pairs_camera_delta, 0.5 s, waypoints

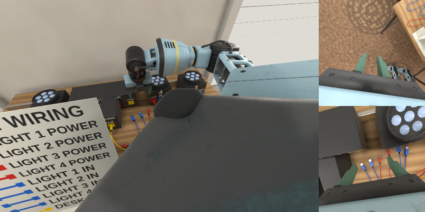R -96 -63 627, -6 47 88, 96 -20 17, 87. L -464 498 -136, -29 49 82, 54 -62 57, 30. Base. Head -58 48. Camera 565, 0 -67 -74

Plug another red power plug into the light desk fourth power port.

R: position x=-152 y=+23 z=-54 rotation rx=-14.1 ry=+5.7 rz=+1.6 grip=+17 | L: position x=+0 y=+0 z=+0 | base forward=+0 left=+0 turn_left=+0.0
